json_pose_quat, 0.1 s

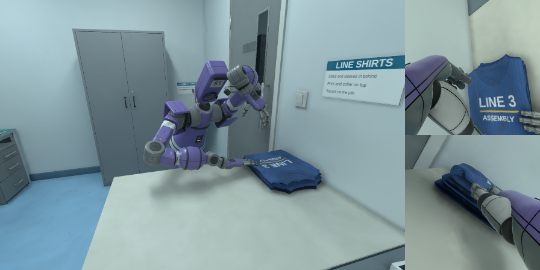R 426 28 789, 14 42 -90, 28 86 44, 32, tips 55 104 74, 27 146 94, 4 156 99, -18 146 95. L 511 15 1128, -35 37 -86, -92 -30 24, 96, tips 15 12 123, 21 -106 124, 4 -106 126, -12 -107 121. Base. Camera 1126 -679 1334, -80 52 -30, 55 83 -2
{"right": {"position": [0.426, 0.028, 0.789], "rotation": [0.035, 0.153, 0.963, 0.221], "gripper": 0.032, "thumb": [0.055, 0.104, 0.074], "index": [0.027, 0.146, 0.094], "middle": [0.004, 0.156, 0.099], "ring": [-0.018, 0.146, 0.095]}, "left": {"position": [0.511, 0.015, 1.128], "rotation": [0.041, -0.764, 0.590, 0.258], "gripper": 0.096, "thumb": [0.015, 0.012, 0.123], "index": [0.021, -0.106, 0.124], "middle": [0.004, -0.106, 0.126], "ring": [-0.012, -0.107, 0.121]}, "base": [0.000, 0.000, 0.000]}

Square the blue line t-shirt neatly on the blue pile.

{"right": {"position": [0.424, 0.021, 0.778], "rotation": [0.030, 0.154, 0.969, 0.190], "gripper": 0.019, "thumb": [0.056, 0.103, 0.074], "index": [0.026, 0.142, 0.097], "middle": [0.004, 0.153, 0.103], "ring": [-0.018, 0.144, 0.098]}, "left": {"position": [0.512, 0.015, 1.128], "index": [0.021, -0.105, 0.124], "ring": [-0.012, -0.106, 0.122]}}
